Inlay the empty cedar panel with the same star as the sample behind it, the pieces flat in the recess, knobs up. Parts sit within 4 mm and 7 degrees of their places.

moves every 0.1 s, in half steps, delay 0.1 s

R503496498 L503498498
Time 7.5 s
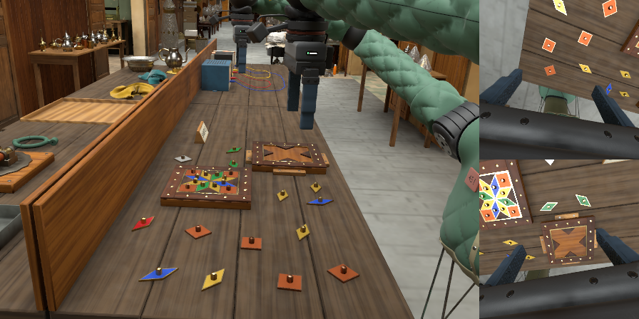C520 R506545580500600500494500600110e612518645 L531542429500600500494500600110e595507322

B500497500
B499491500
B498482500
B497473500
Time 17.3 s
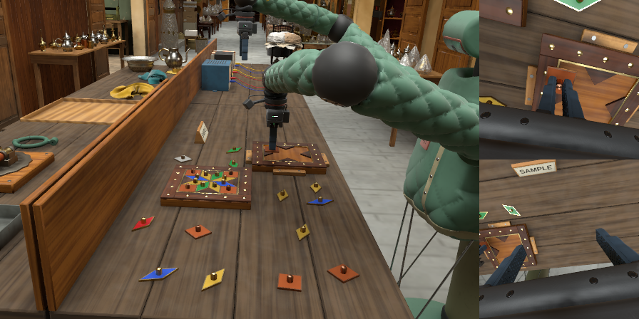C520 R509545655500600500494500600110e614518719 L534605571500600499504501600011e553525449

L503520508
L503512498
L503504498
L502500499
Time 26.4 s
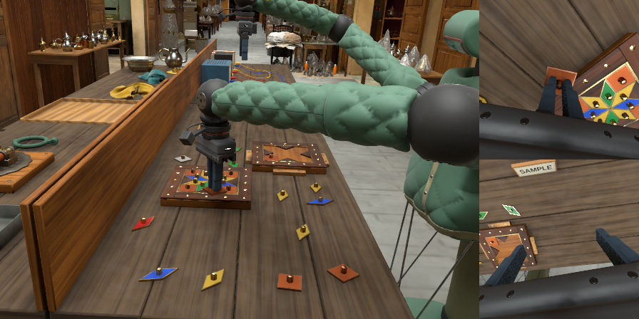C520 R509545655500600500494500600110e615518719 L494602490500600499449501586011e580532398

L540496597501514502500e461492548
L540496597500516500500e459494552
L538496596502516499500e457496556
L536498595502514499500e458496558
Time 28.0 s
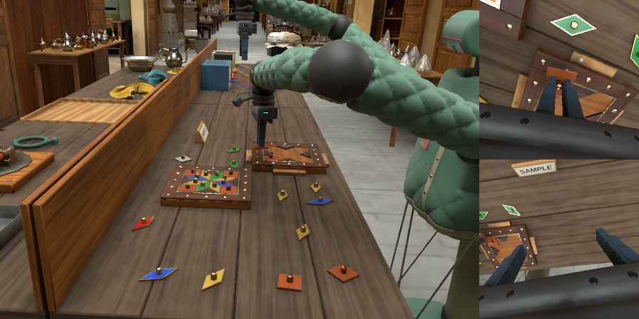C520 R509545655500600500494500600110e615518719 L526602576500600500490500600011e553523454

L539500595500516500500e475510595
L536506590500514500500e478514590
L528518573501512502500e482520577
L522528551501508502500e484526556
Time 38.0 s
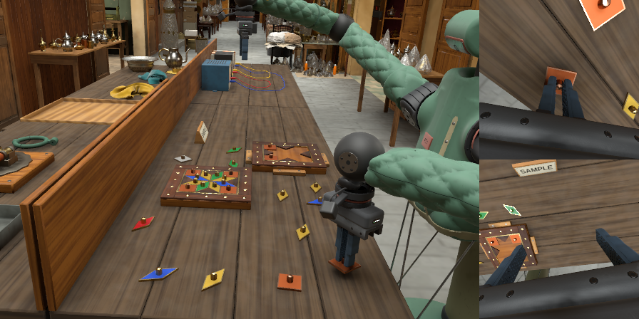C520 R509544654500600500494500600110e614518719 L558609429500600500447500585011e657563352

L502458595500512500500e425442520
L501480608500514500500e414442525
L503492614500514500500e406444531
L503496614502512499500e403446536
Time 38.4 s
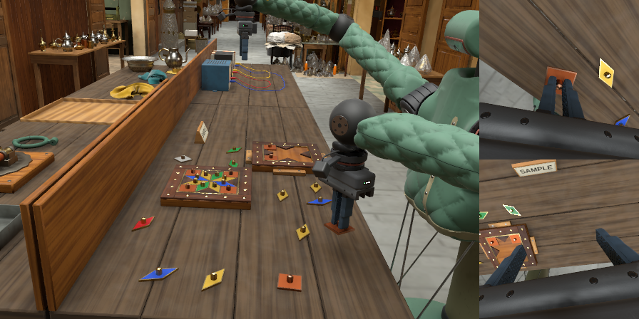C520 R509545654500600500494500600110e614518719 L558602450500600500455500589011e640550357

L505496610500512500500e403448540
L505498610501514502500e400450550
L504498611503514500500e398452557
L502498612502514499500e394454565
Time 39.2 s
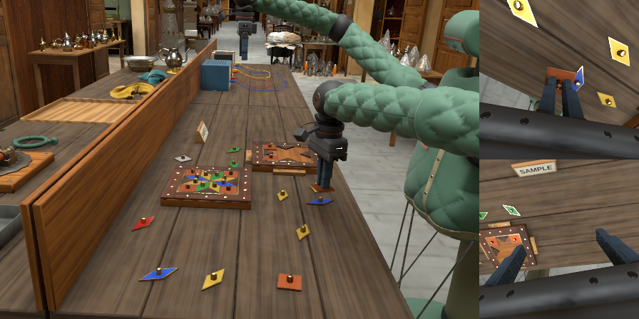C520 R509545655500600500494500600110e614518719 L559601499500600499473501596011e598529384

L504498611500514500500e405470594
L501496608500512500500e412476596
L504496611503512500500e416480603
L503496609503514500500e423484602
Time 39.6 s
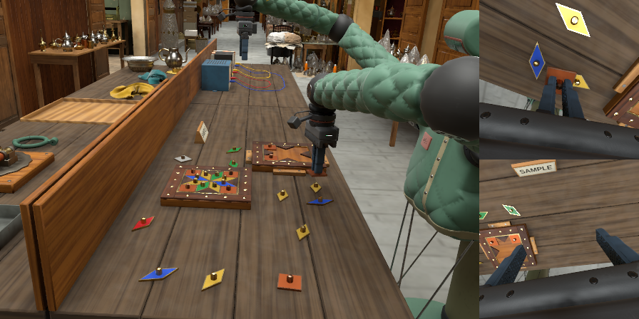C520 R509545655500600500494500600110e614518719 L559601523500600499483501599011e580522405

L501498608501514502500e426488606
L503498606501512502500e433492608
L504496608503512500500e439494611
L503500609502514499500e442500611
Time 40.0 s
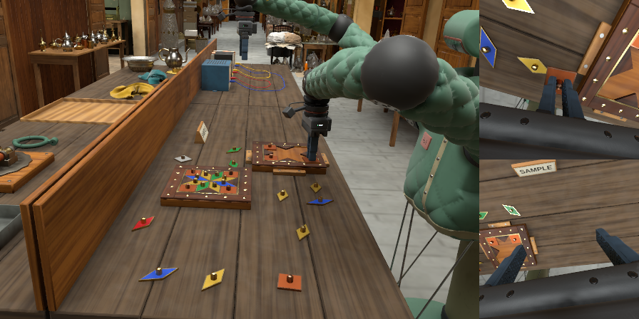C520 R509545655500600500494500600110e614518719 L560601548500600499493501600011e566518428

L503504606500514500500e445506611
L503516586501510502500e456514596
L503526562501508502500e466520569
L502526533e476522542
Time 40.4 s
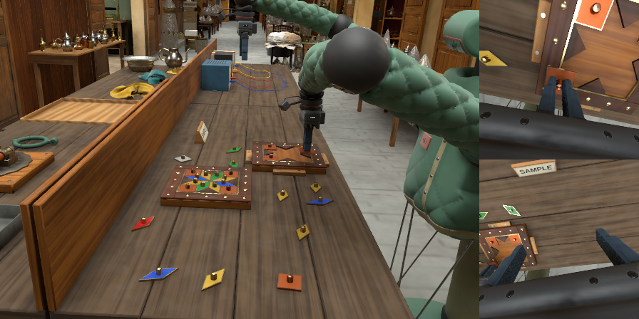C520 R509545655500600500494500600110e614518719 L560605569500600499502501600011e557519448

L501522509e485520516
L502514499e490516507
L503506498e492512503
L502500499e494510505
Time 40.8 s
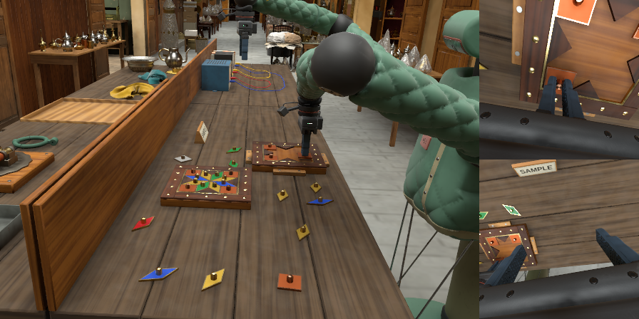C520 R509544654500600500494500600110e614518719 L560609572500600500503500600011e555521451

Le495508504
hold
hold
hold
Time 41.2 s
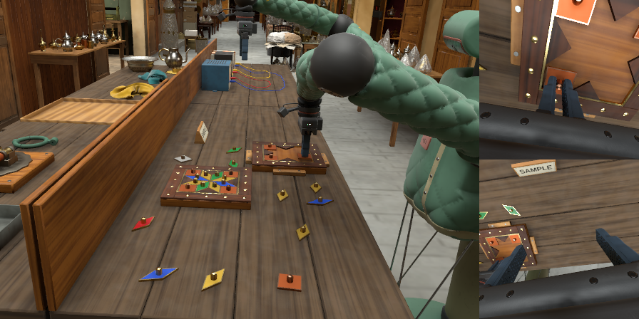C520 R509545655500600500494500600110e614518719 L560609572500600500503500600011e555521451

hold
L502496496
L504496495
hold
hold
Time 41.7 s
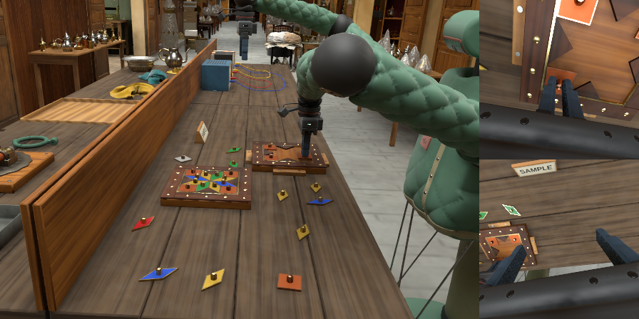C520 R509545655500600500494500600110e614518719 L560609571500600500503500600011e555521450

hold
L502502499
L502506499500502500500
L502510499
L503510498
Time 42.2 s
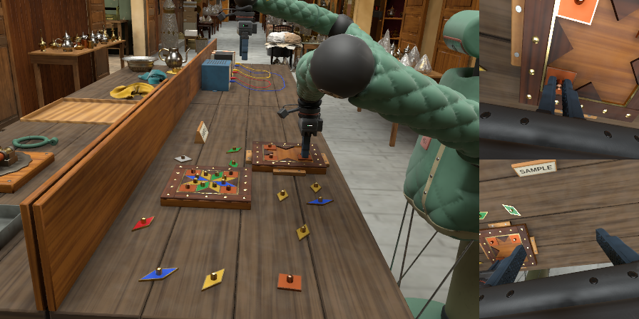C520 R509545655500600500494500600110e614518719 L560611572500600500504500600011e555522450

L505506496
L506500495
hold
hold
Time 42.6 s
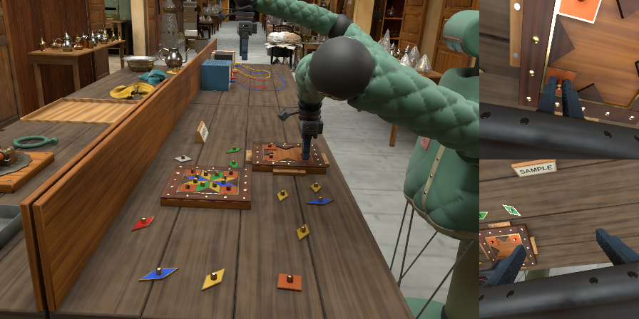C520 R509545655500600500494500600110e614518719 L560612571500600500504500600011e554522450

hold
L503498498502500499511
hold
L503498498500500500500
hold
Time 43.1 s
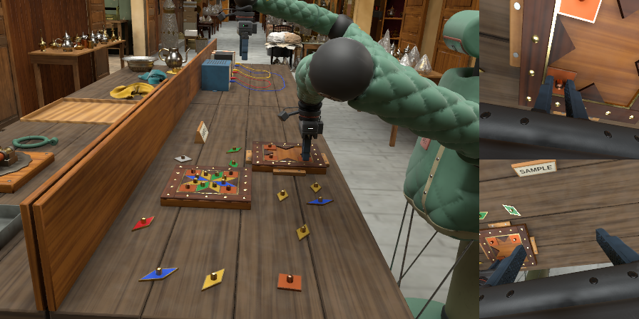C520 R509545655500600500494500600110e614518719 L560612571500600500504500600022e554523450

hold
hold
L503482498
L503466493e506488495
L497454472e516484474
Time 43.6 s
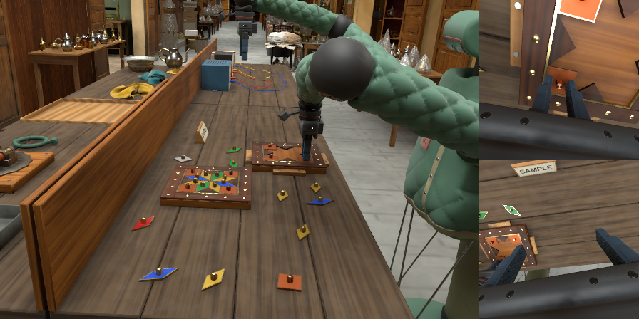C520 R509545655500600500494500600110e614518719 L561610571500600500504500600022e555521449

L491450447e525490445
L486462419500502500500e530504419
L482480400e534516404
L480490391500502500500e539522397
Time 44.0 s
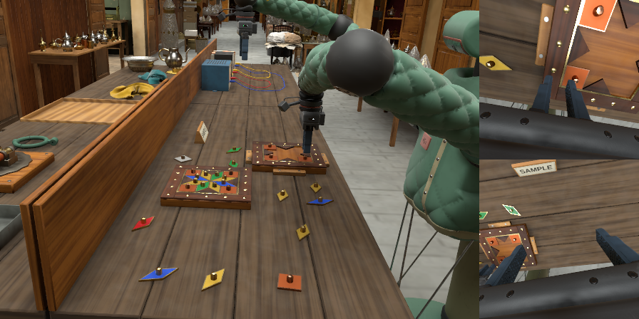C520 R509544655500600500494500600110e614518719 L558602558500600500505500600022e563519431

L480496391e543526400
L481498392500502500500e548528403
L481498392e552530408
L481498392498502501500e554532411
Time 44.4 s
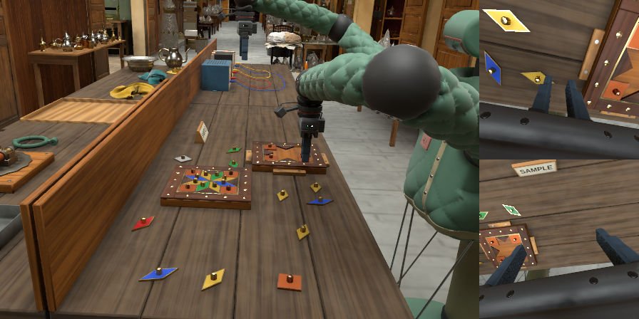C520 R509545655500600500494500600110e615518719 L553602534500600501507499600022e575524408

L481496392e558530416
L481496392499502498500e560532419
L480498391500504500500e564536421
L481500392e564536429
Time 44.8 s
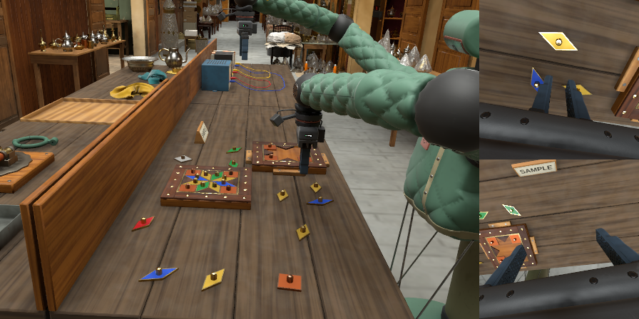C520 R509545655500600500494500600110e615518719 L548601507500600501509499600022e590531389

L480498391498502501500e566534435
L482498390e567536439
L482498390499502498500e565538446
L480498391500502500500e565536450
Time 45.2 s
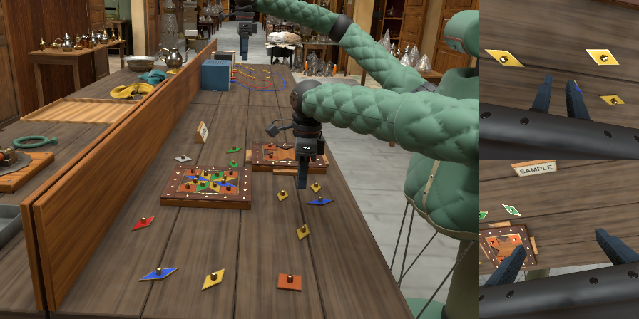C520 R509545655500600500494500600110e615518719 L545602487500600500510500600022e607539374

L480498391498502501500e563534454
L480496391498502501500e561534458
L483498394500502500500e555530467
L480498391500502500500e553530471
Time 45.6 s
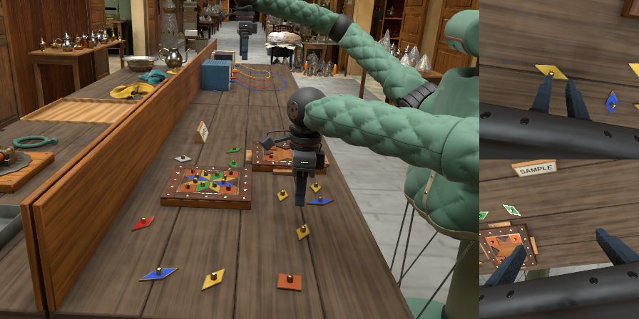C520 R509544655500600500494500600110e615518719 L540601463500600501512499599022e622546364

L480498391498502501500e550530474
L481498392498502501500e544528478
L481498395498502501500e540520483
L481502395498502501500
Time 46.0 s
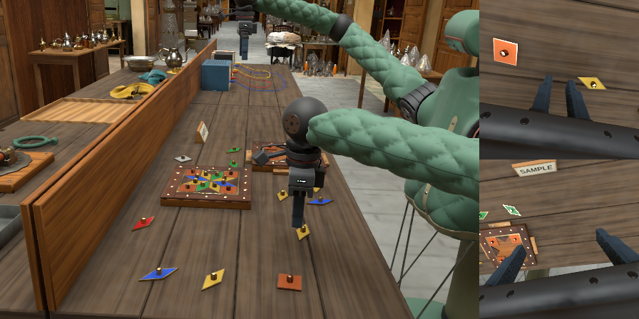C520 R509544654500600500494500600110e614518719 L535602439500600501513499599022e635552359

L482510400500502500500
L486528419500502500500
L491540447
L497536475
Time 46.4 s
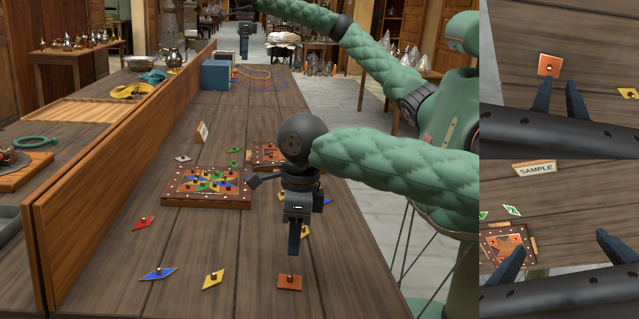C520 R509544654500600500494500600110e614518719 L532606420500600501515499599022e642558356

L501526492
L501510502
hold
hold
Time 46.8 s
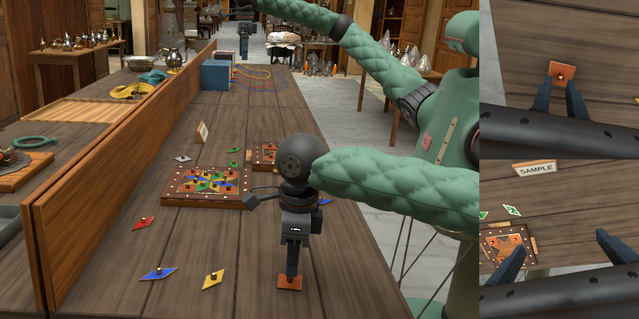C520 R509544654500600500494500600110e614518719 L531611417500600500515500599022e642559356

hold
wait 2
L502498503
L501498504
L502496503
